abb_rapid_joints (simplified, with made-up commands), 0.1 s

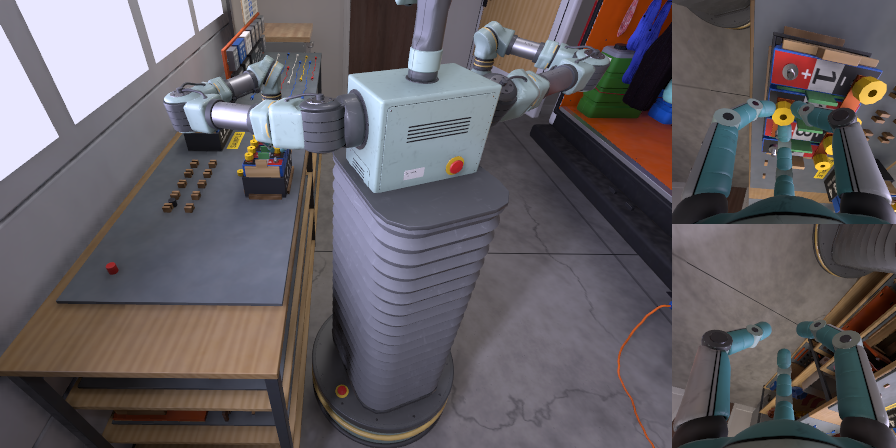R joints 117 85 -105 126 -123 122 108, 329 -422 232, 0 0 -100, 33 94 0, 34, tips 0 -25 146, 22 12 147, -22 12 147. L joints 82 51 -80 116 -133 117 135, 442 244 163, 0 0 -100, -34 94 0, 21, tips 0 17 146, 16 -10 146, -17 -9 147. Torso joints 381. Base. Camera -640 439 729, 72 -27 -64, -35 -94 1
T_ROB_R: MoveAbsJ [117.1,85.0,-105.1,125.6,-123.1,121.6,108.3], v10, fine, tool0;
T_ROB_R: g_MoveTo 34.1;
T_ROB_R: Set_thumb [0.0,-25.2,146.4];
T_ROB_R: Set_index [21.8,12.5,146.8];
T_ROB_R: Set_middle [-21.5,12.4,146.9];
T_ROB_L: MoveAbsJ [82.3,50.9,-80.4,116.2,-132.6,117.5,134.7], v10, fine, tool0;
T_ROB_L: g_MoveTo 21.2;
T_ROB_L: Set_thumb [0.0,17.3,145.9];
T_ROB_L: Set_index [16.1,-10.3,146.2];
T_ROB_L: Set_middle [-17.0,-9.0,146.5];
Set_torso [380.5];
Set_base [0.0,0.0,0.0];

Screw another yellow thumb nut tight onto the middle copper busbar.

T_ROB_R: MoveAbsJ [117.1,85.1,-105.1,125.7,-123.1,121.6,108.3], v10, fine, tool0;
T_ROB_R: g_MoveTo 34.6;
T_ROB_R: Set_thumb [0.0,-24.9,146.4];
T_ROB_R: Set_index [22.2,13.1,146.8];
T_ROB_R: Set_middle [-22.2,12.9,147.0];
T_ROB_L: MoveAbsJ [86.8,51.5,-86.4,116.3,-128.3,112.2,100.2], v300, fine, tool0;
T_ROB_L: g_MoveTo 6.3;
T_ROB_L: Set_thumb [0.0,10.8,142.9];
T_ROB_L: Set_index [6.2,-3.2,141.2];
T_ROB_L: Set_middle [-4.9,-3.1,140.8];
